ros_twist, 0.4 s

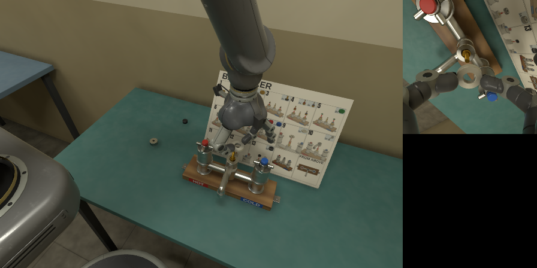R 500 -248 193, 7 -4 -100, 88 -47 8, 27, tips 0 -27 158, 30 95 176, 0 23 160, -30 95 176. Camera 72 -367 661, 62 34 -70, 49 -87 1

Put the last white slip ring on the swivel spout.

twist: {linear: {x: 0.007, y: 0.024, z: -0.054}, angular: {x: -0.01, y: 0.04, z: 0.00}}
gripper: {position: 0.012}
thumb: {thumb_x: 0.000, thumb_y: 0.000, thumb_z: 0.000}
index: {index_x: 0.000, index_y: 0.000, index_z: 0.000}
middle: {middle_x: 0.000, middle_y: 0.000, middle_z: 0.000}
ring: {ring_x: 0.000, ring_y: 0.000, ring_z: 0.000}
